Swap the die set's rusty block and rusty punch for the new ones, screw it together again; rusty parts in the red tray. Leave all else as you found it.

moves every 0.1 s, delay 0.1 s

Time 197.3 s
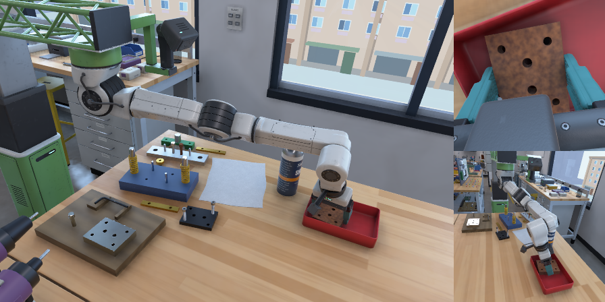C532 R584667433525593527582495443080e496602456

R500499500499500499510
R501499500499499499508
hold
R500500500500500500500
hold
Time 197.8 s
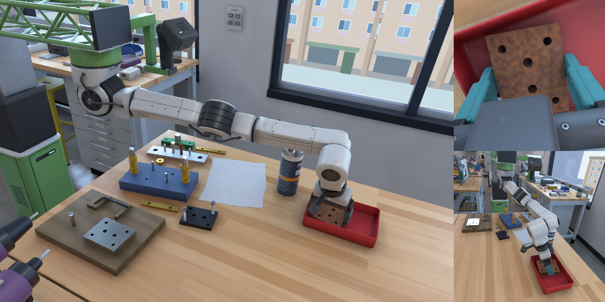C532 R585666433525593527582494443087e496602456

hold
R500500500
hold
hold
hold
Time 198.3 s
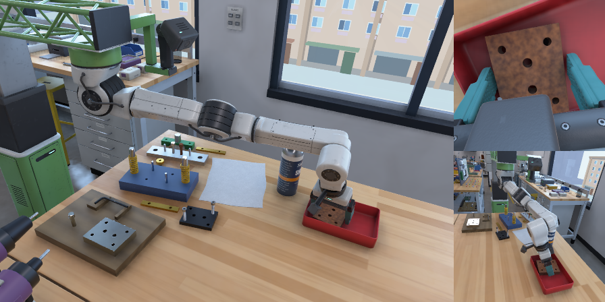C532 R585666433526593527582494443088e496602456

hold
hold
R499500499
hold
hold
R500500500
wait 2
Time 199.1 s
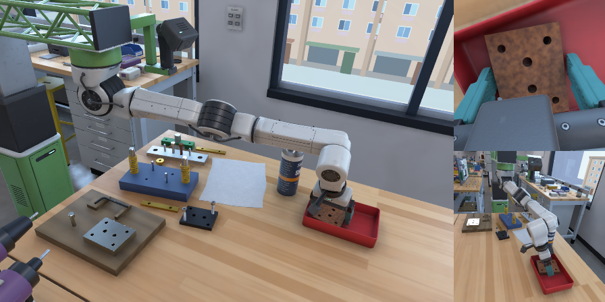C532 R584667432525593527582494443088e496602455

R500498500
R500495500e500495500
R500489500e500489500
R500483500e500483500
R500478500e500479500
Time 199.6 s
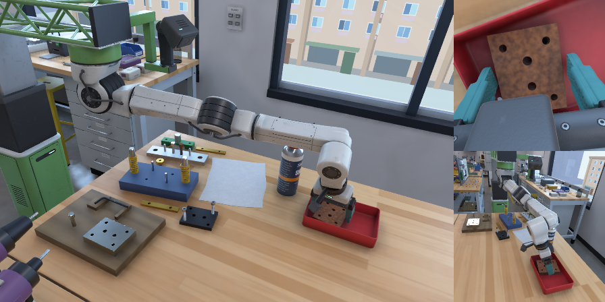C532 R584664432525593527582494443088e496600455

R500474500e501477502
R499471500e501477503
R499474501e501478502
R500477500e500479501
R500478500e500478500
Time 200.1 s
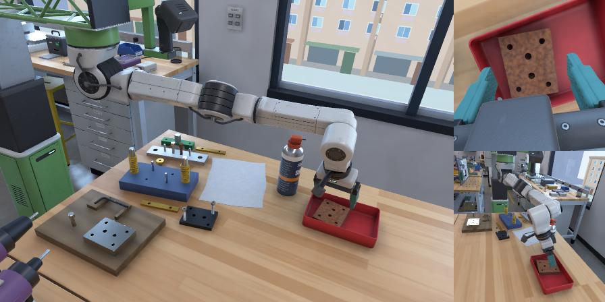C532 R584650432526593527582494443088e496588456

R500478500e500477500
R500476500e500477500
R499478500e500478500
R500477500e500478500
R500478501e500478500
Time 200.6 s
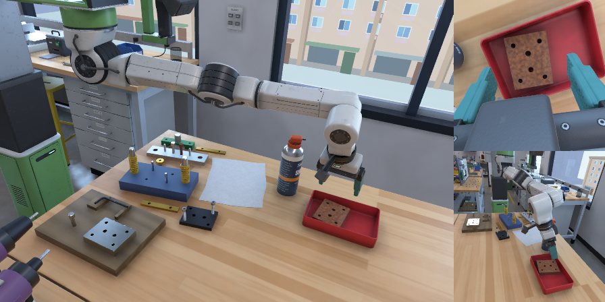C532 R584639432526593527582494443088e496577456

R499478500e500478500
R500477501e500478500
R500478500e500479500
R500480500e500480500
R500480500e500480500
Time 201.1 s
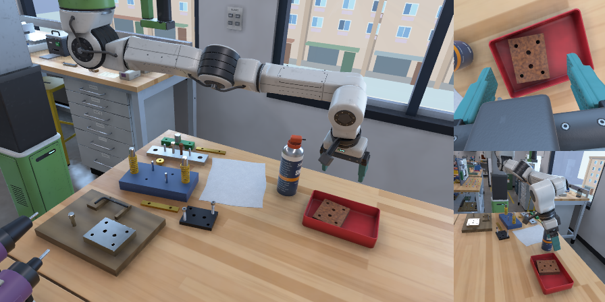C532 R585628433526593527582494443088e496565456

R499481500e500480499
R499483499e499480498
R500488500e499483497
Re500491497
hold
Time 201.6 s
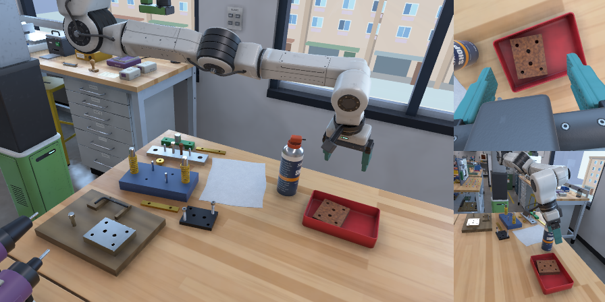C532 R584619432526593527582494443088e496555455

hold
hold
R500498500
hold
B498500500
B490498500
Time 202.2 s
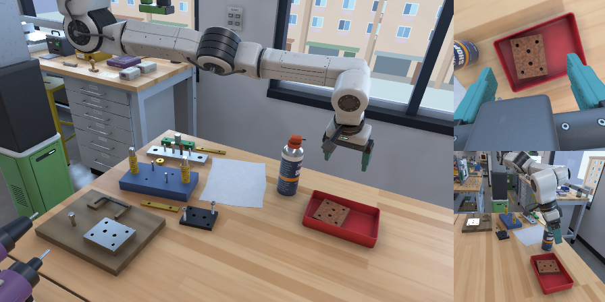C532 R584619432525593527582494443088e496555455

B477495500
B465493501
B455492501
B447490501
B442489501
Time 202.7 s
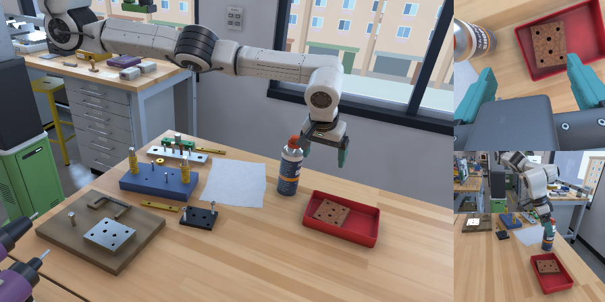C532 R567620437525593527582494443088e482554458

B440488501
B440489501
B442489501
B448490501
B456492501
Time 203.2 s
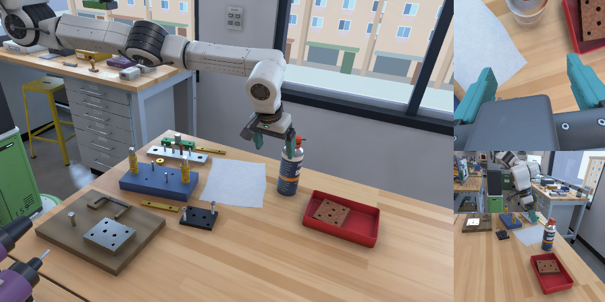C532 R535619445525593527582494444088e449554466

B466494500
B478496500
B490498500
hold
hold
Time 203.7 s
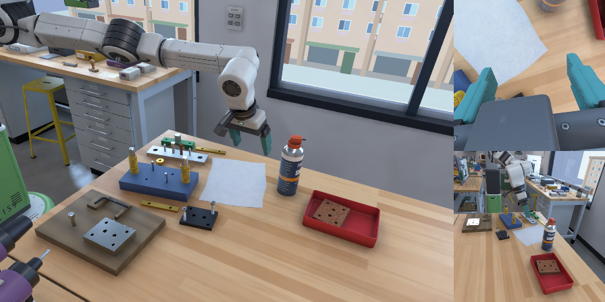C532 R522619447525593527582494444088e434555469

hold
R496498497499503500506
R488501493499506501500e506525535
R482505492499507502500e504522535
R478506487498509502500e503517529
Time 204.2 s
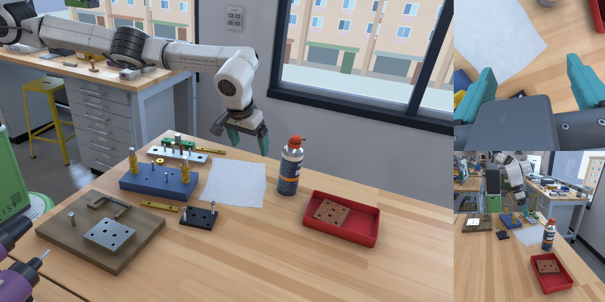C532 R520619446526593525579494439092e435560477

R468507481497515503500e502520534
R456509476497520505500e499523535
R448512472497523506500e497524529
R446514470497524507500
R445516469497525507500
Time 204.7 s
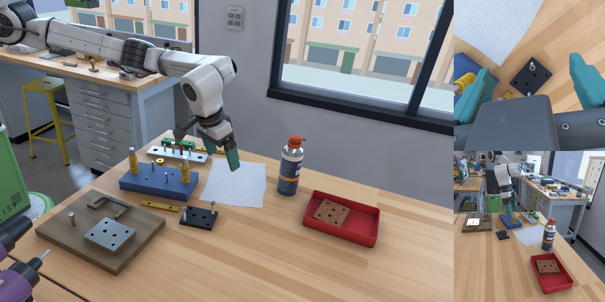C532 R499624434526596512557495418094e436571493

R444516469497525507500
R444518470498525507500e494520503
R445520470499525507500e494517498
R446521470500525507500
R446522470500525507500
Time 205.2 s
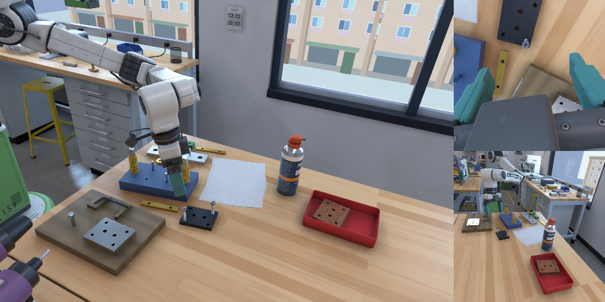C532 R470634419517599500516497401094e433582497

R446523471501524507500
R446525472501523507500
R447525473502523506500e493513481
R450526475502523506500e493510479
R458522479502519505500
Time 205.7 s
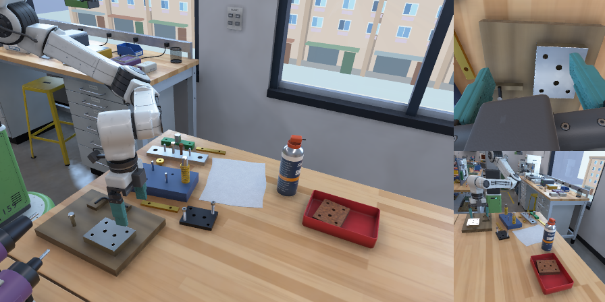C532 R442647405505600498473500404094e428591489

R468517484502514504500
R482510491501508502500
R493503496
hold
R500499500
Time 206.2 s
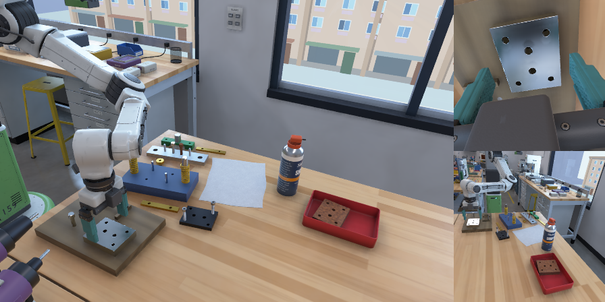C532 R430653400500600500456500410094e426594482

R500500501500500500500
hold
R500501500
R500509500
R500519500
R499525500
R499523499
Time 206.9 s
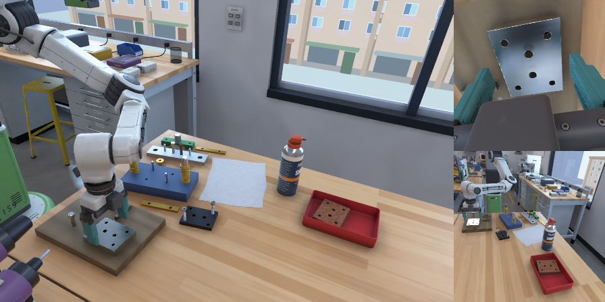C532 R431657400500600500456500410094e424596482

R500514500
R500505500
hold
R500500500500500500476
hold
hold
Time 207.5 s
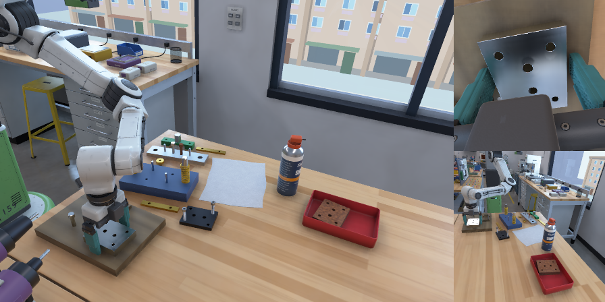C532 R430664400500600500456500410094e423599482

hold
hold
hold
hold
hold
R500489504
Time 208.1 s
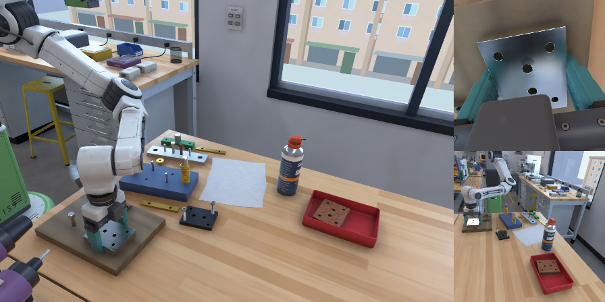C532 R430664400500600500456500410080e423599482

R502479510e508491511
R507472524499498500500e510490526
R512470539500496500500e507493540
R515475551500495500500e503496550
R516479556500495500500e500497554
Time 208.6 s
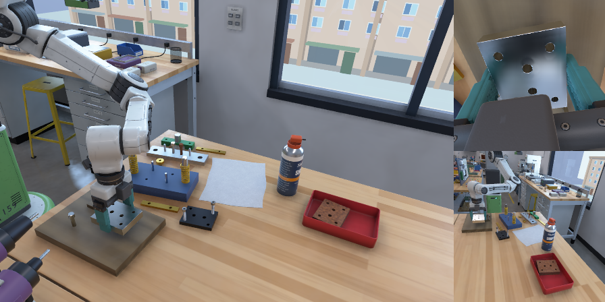C532 R433656409500600500459500409080e425597492

R516483559500495500500e497497555
R517483559500494500500e493496554
R517484559500494500500e490494552
R517485559500494500500e488493550
R517491559500495500500e484495548
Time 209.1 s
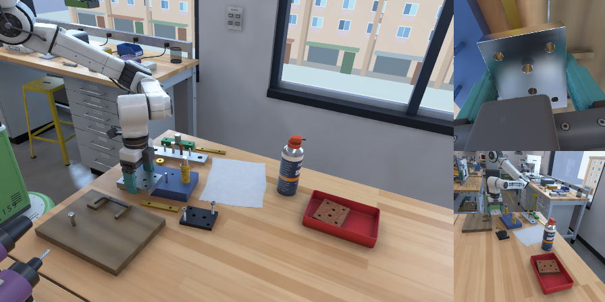C532 R443648442500600500469500405080e423596519

R516497557500495500500e482496544
R513502547500495500500e483499534
R509504535501496500500e486500524
R505501518e493500512
R502498506e498498504
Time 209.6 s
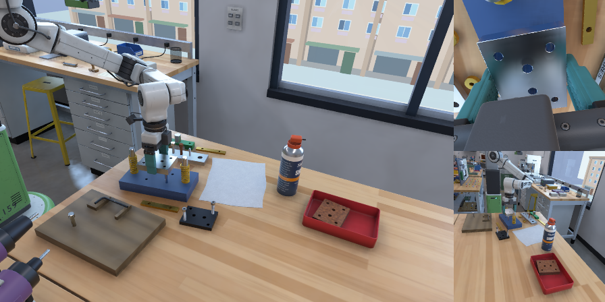C532 R450650466500600500476500403080e415595540

R500496500e500499501
Re501498501
hold
hold
hold
R499498500500500501500
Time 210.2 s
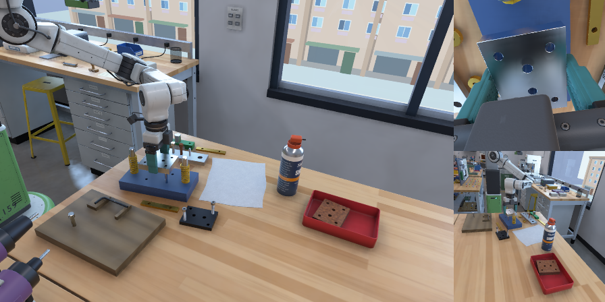C532 R451650467500600500476500403080e414595541

R499500500
R499501499
R500501500
R500502500
R500502500
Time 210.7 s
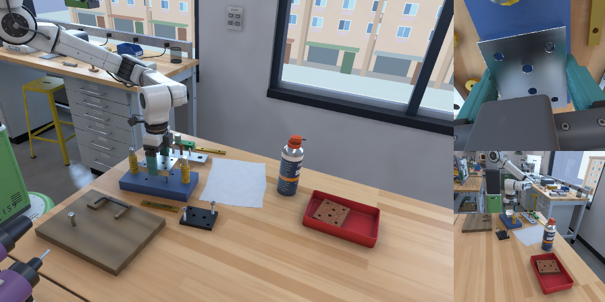C532 R450652466499600500476500403080e414596540

R500502500
R500502500
R500502500
R500502500
R500501500
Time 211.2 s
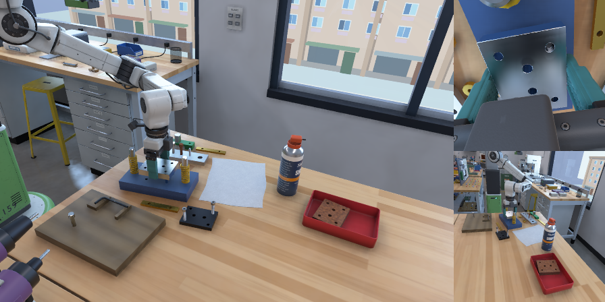C532 R450655466499600500476500403080e413597540

R500501500
R500502500
R500502500
R500502500
R500502500
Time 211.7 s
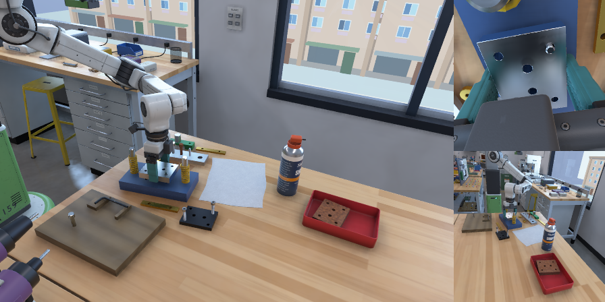C532 R450658466499600500476500403080e413599539

R500502500
R500502500e499500501
R500502500
R500501500
hold
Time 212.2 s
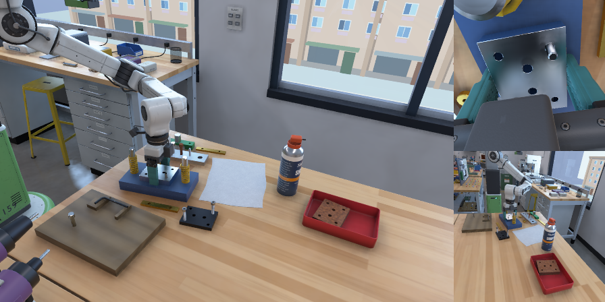C532 R451661466500600500476500403080e412600539

hold
R500496500
hold
hold
hold
R500500500500500500514
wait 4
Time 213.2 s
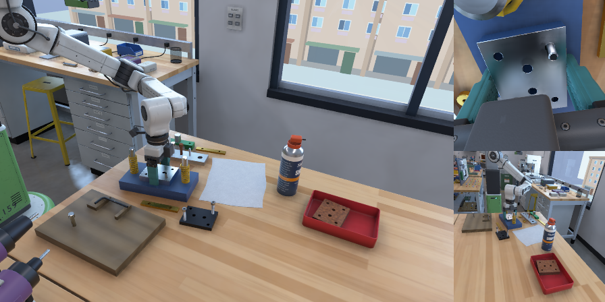C532 R451661467500600500476500403080e412600539

hold
hold
hold
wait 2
R499490500
R500480500
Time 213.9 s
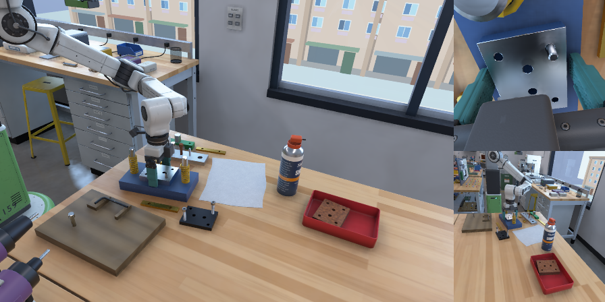C532 R451661467500600500476500403094e412600539

R502474503
R505474509500500500460
R515478523500500500460
R524486536500500500460e496485519
R531495546e493486521
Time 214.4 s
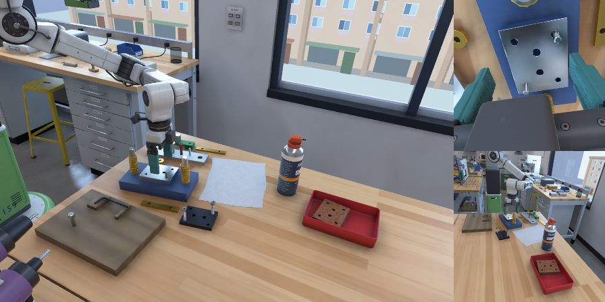C532 R453650471500600500476500403094e413595543

R532503549500500500460e492489519
R533507550500500500460e493493515
R533509550500500500460e494494512
R533511550500500499466e497494508
R533512550e499494505
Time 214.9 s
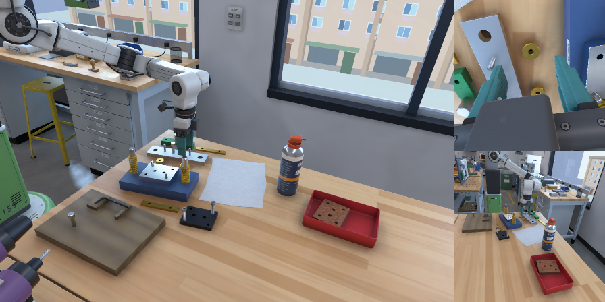C532 R471651495499600500476500403056e410590551

R533514549e502496500
R531514547e506496496
R525513539e508496494
R519509528
R511505514
